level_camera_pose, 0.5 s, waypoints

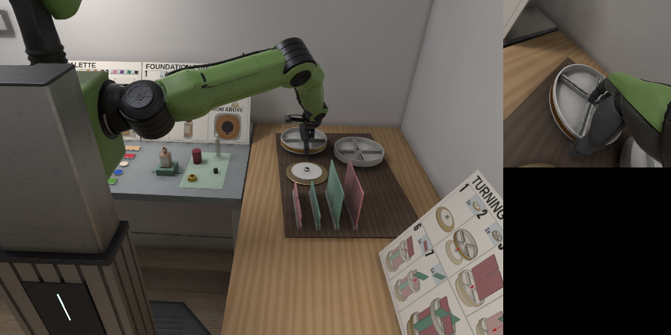R 190 635 1099, 7 100 0, 1 0 100, 56, tips 15 -1 124, 15 95 125, 6 44 74, -10 40 66. Base. Camera 670, 0 55 83, 100 0 0
R547659525507600500501500600056t500500500i500500500m500500500r500500500 B500500500

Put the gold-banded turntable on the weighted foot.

R547659525507600500502500600045t500504500i499487500
